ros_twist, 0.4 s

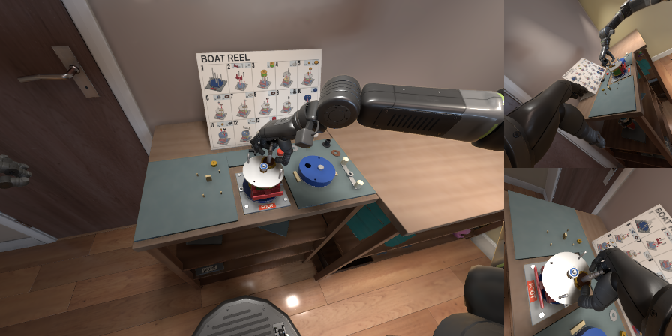R 479 -155 102, -1 3 -100, 71 71 1, 18, tips 17 23 106, 17 70 108, 6 43 73, -10 41 64, -22 40 57. L 389 345 186, 21 -45 -87, -37 78 -50, 96, tips 15 12 123, 21 -106 124, 4 -106 125, -13 -107 122, -28 -104 102. Base. Head -13 40. Camera 156 -18 460, 63 -17 -76, -22 -97 4

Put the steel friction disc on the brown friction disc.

right_twist: {linear: {x: 0.010, y: -0.009, z: 0.133}, angular: {x: 0.00, y: 0.00, z: 0.00}}
right_gripper: {position: 0.025}
right_thumb: {thumb_x: -0.001, thumb_y: -0.009, thumb_z: 0.000}
right_index: {index_x: -0.003, index_y: 0.012, index_z: -0.001}
right_middle: {middle_x: 0.000, middle_y: -0.001, middle_z: 0.003}
right_ring: {ring_x: 0.000, ring_y: 0.000, ring_z: 0.006}
right_little: {little_x: -0.001, little_y: 0.000, little_z: 0.003}
left_twist: {linear: {x: 0.000, y: 0.000, z: 0.000}, angular: {x: 0.00, y: 0.00, z: 0.00}}
left_gripper: {position: 0.096}
left_thumb: {thumb_x: 0.000, thumb_y: 0.000, thumb_z: 0.000}
left_index: {index_x: 0.000, index_y: 0.000, index_z: 0.000}
left_middle: {middle_x: 0.000, middle_y: 0.000, middle_z: 0.000}
left_ring: {ring_x: 0.000, ring_y: 0.000, ring_z: 0.000}
left_little: {little_x: 0.000, little_y: 0.000, little_z: 0.000}
cmd_vel: {linear: {x: 0.000, y: 0.000}, angular: {z: 0.000}}
head: {pan: 0.00, tilt: 0.00}
